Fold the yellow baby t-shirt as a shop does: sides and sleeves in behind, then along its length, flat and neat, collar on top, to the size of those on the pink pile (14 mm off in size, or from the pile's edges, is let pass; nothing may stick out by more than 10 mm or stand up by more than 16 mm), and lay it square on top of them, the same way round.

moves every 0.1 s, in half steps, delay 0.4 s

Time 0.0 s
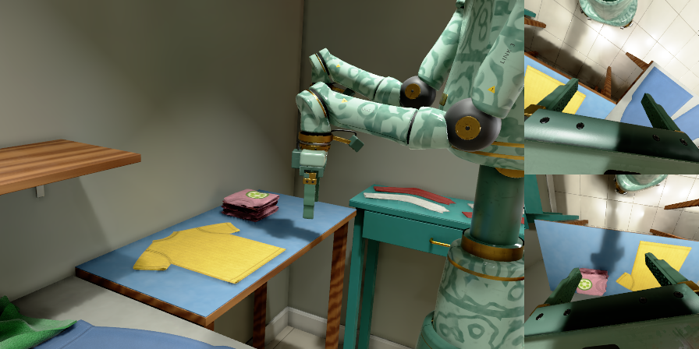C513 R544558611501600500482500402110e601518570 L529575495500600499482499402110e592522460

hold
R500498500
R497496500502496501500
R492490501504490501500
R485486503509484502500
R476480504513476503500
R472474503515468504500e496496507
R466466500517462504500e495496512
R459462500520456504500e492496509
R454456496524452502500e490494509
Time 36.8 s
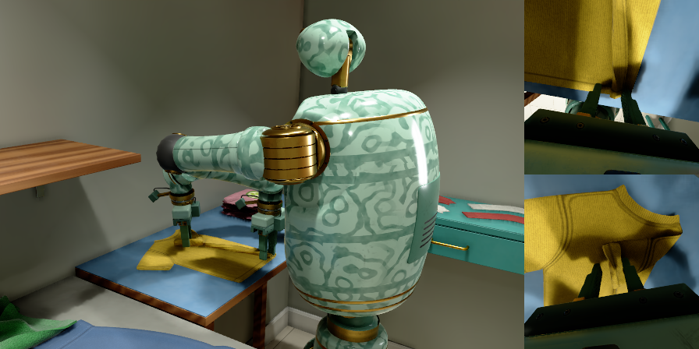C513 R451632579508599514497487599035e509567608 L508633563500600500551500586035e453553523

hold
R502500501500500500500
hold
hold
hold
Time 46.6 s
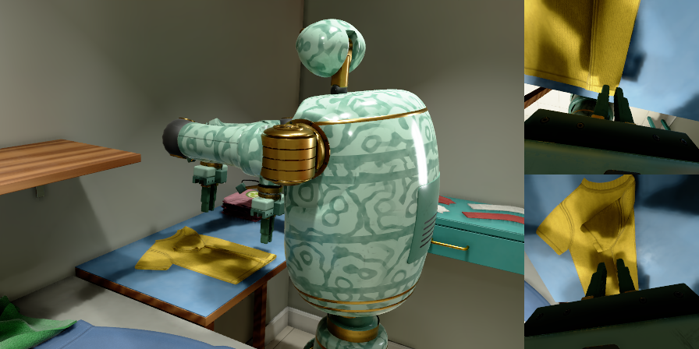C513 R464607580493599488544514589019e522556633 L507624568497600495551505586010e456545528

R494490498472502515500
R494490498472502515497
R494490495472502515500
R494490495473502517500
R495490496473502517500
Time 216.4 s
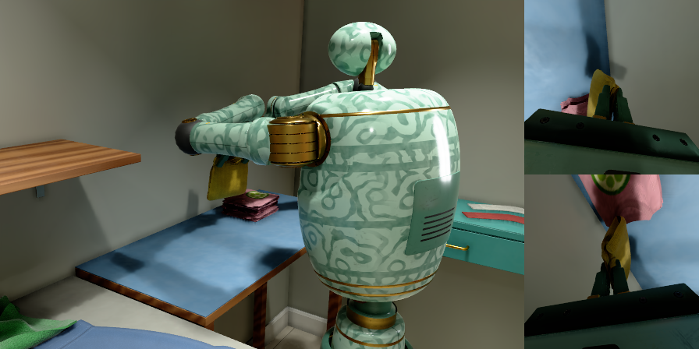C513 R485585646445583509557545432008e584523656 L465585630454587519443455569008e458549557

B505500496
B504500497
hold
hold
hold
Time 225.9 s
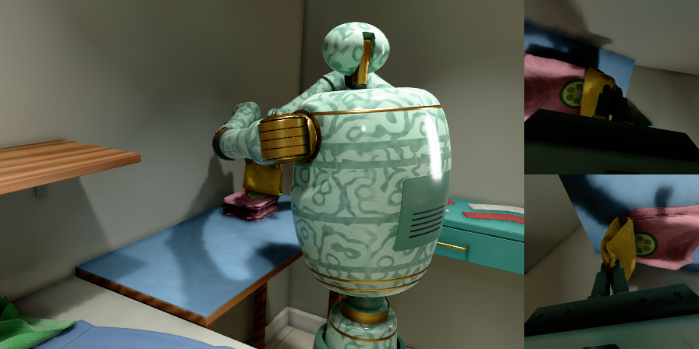C513 R512593670493581558455550426008e575510653 L490593683506584553545450574008e479558583

R490508484508500496500 L490508481507500495500
R491510482508500496500 L491510482509502495500
R490512481509500495500 L490512484509502495500
R491512482509500495500 L490512484508500494500
R491510482509502495500 L490510484508500494500
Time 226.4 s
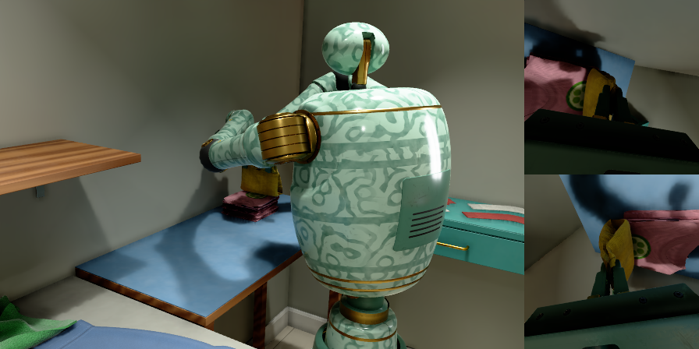C513 R508596664497576565458558430008e567513650 L486596678509580560542442570008e471565576

R490510484509500495500e471514481 L490510484509500495500
R490510484508500494500e475518487 L492510485509500495500
R496506489e486512491 L496506489
R500502497503500500500e497502497 L498502496
Re498500499
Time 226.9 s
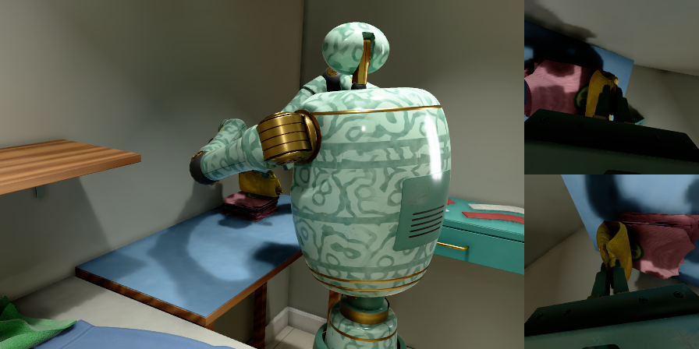C513 R506600660501570571461566436008e558515643 L484599673514574566539435565008e465572568

hold
hold
hold
hold
hold
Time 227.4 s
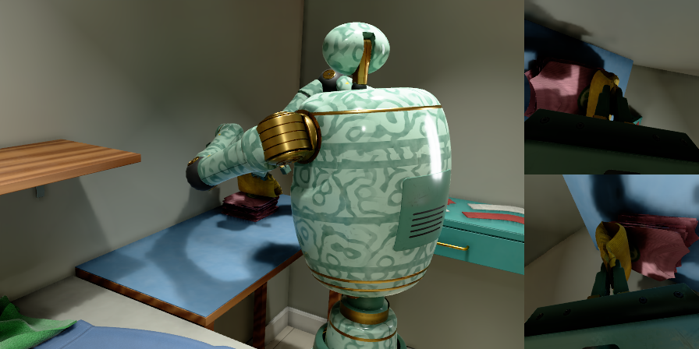C513 R505601658502568573462568438008e555518641 L483601671515571568538432563008e463575564

R498506493501500498500e494510498 L498506493504500498500
R493512486504500498500e488524498 L495514488505500497500
R492516485505500497500e484528494 L492516485505500497500
R493518486507500495500e482526490 L490516487505500497500
R493516486505500497500e484528492 L493514486505500497500
R493516484505500497500e485530493 L493518484505500497500
R492516488e486524491 L493518486504500498500
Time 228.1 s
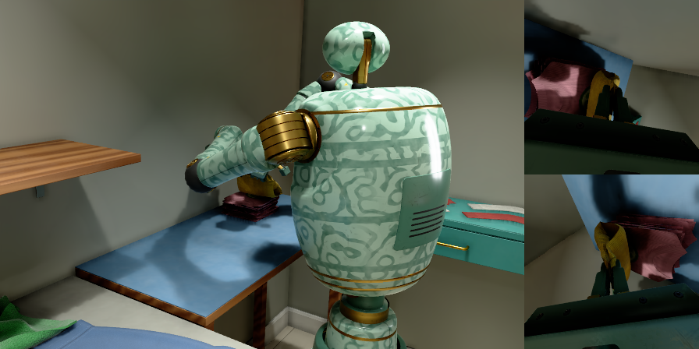C513 R504602657502567574463569438008e554520641 L483602670516570570537431562008e463577562

R493518489504500498500e489526494 L492518491504500498500
R493516489e491528495 L495516491
R495518488503500500500e493528496 L496518489501500498500
R496518489503500500500e493528496 L493516489503500497500
R495518491e493530496 L493518489504500498500
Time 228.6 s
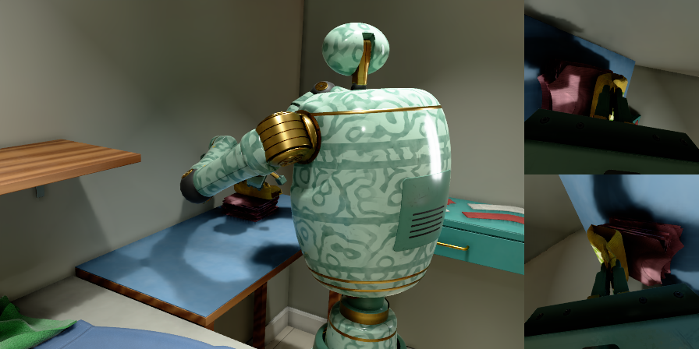C513 R502607653505564577465573442008e549528639 L480607666517566573535427558008e461582556

R495516491501500498500e495528496 L495516491
R496516492e497528497 L496516492
R498516493e498526499 L498518493
R497518495e500526500 L497518495
R496516492e500528500 L495516493
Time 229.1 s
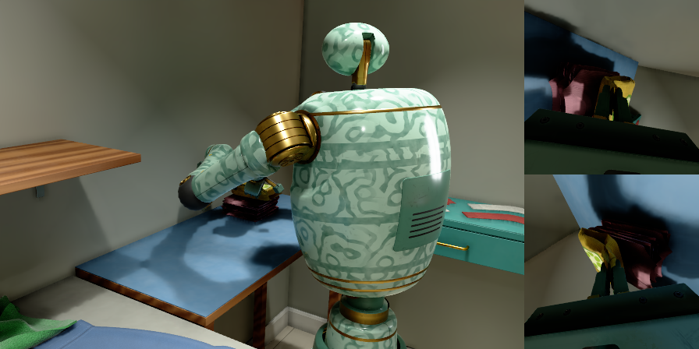C513 R500613650505562579466575444008e547536638 L478613663519564575534425556008e460585551

R496516492e500526500 L496516492
R498510496e500516500
hold
L500504500
L500502500
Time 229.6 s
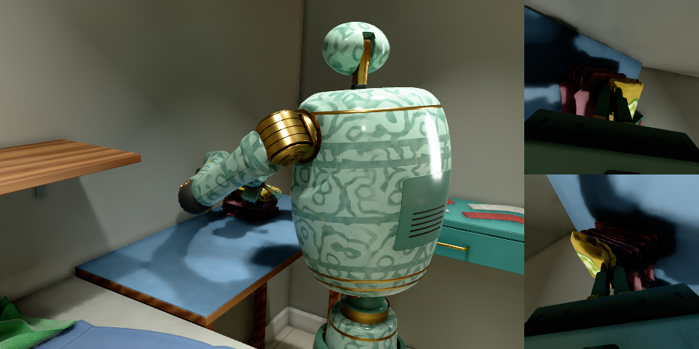C513 R499617648506561579466576444008e547543637 L477617662519564575534424556008e461587549

hold
hold
R502496501 L502494501
R503488503 L502488501497500500500
R503484503 L502484501
R502484501499500502500 L503482503
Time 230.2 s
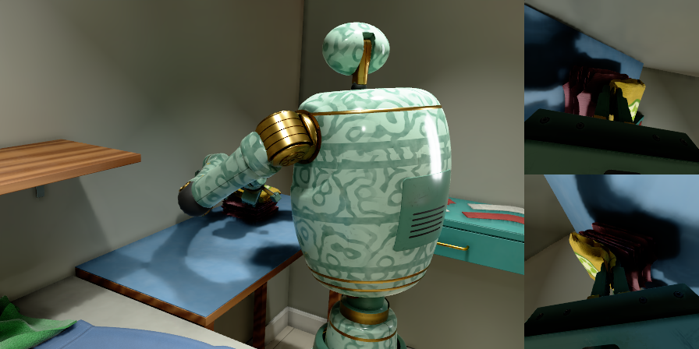C513 R499618648506561579466576444008e547545637 L477618661519563575534424556008e461588548

R503478505 L505476507
R508472509 L507470511
R509468510 L507468511
R508468512 L507468511
R507470511 L508468512
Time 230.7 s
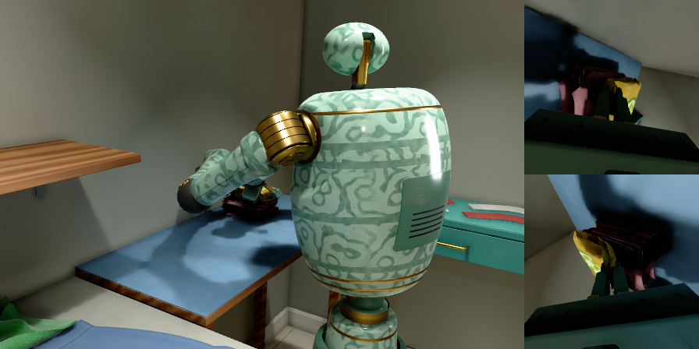C513 R499615649505562579466575444008e547543638 L477615662519564574534425557008e460586550

R508470512 L509470510
R511468515 L510468513499500502500
R512468517499500502500 L512468517
R512470520 L513470521499500502500
R513470521497500500500 L513470521
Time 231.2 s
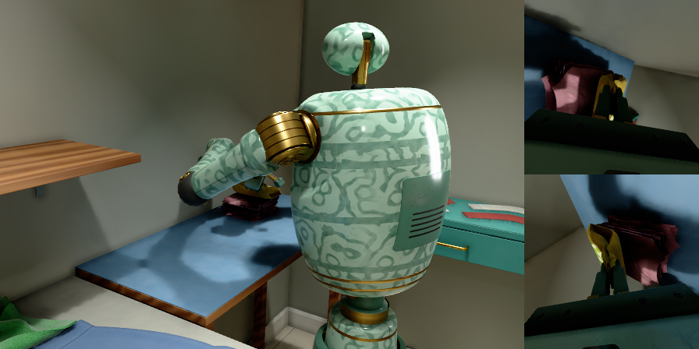C513 R501607652505562578466575443008e550536641 L479607665519564574534425557008e460583554

R512468520497500500500 L512468520497500503500
R512470520499500502500 L513470519496500502500
R513476521499500502500 L513476519
R513482521499502502500 L512482520499500502500
R512486520499502502500 L513486521
